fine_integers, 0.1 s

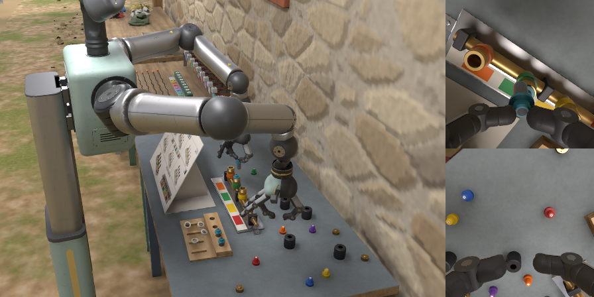R 474 -383 197, -1 0 -100, -82 57 0, 21, tips 0 -20 129, 23 103 129, 0 19 130, -23 103 129. L 527 70 150, 0 3 -100, 41 -91 -3, 8, tips 0 15 130, 23 -78 145, 0 -11 131, -23 -78 145. Base. Camera -68 -1409 1006, 30 84 -45, 94 -34 0
47417,-38299,19711,14567,-27760,-12,2107,0,-2009,12913,2303,10272,12898,0,1867,13027,-2303,10274,12897,52707,6956,14997,-30404,-6574,-38,798,0,1507,12956,2303,-7829,14507,0,-1061,13073,-2303,-7829,14507,0,0,0

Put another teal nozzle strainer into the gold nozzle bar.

47412,-38277,19722,14567,-27760,-6,2105,0,-2011,12842,2303,10264,12907,0,1878,13019,-2303,10266,12905,52312,11333,14623,-30377,-6568,-16,0,0,944,12661,2303,-7819,14515,0,-329,12700,-2303,-7820,14514,0,1,0
